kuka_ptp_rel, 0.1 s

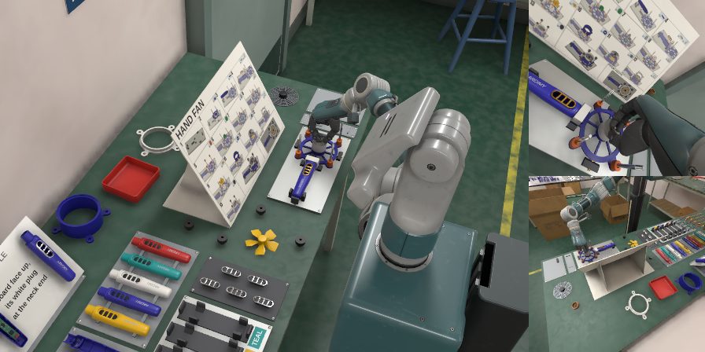R joints -12 54 44 56 76 -68 -59, 317 -695 811, 0 0 -100, 100 0 0, 3, tips 17 37 122, 23 56 123, 6 55 123, -10 40 62, -21 39 56. Torso joints 711. Base. Camera 79 574 1963, 21 -66 -72, -94 -35 5

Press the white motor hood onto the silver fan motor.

PTP_REL {A1 -0.11, A2 0.06, A3 0.09, A4 0.23, A5 -0.02, A6 -0.11, A7 0.22}
GRIP(0.0)
SET_ring({ring_x 0.1, ring_y -0.1, ring_z -1.4})
SET_little({little_x -0.3, little_y 0.3, little_z -1.2})
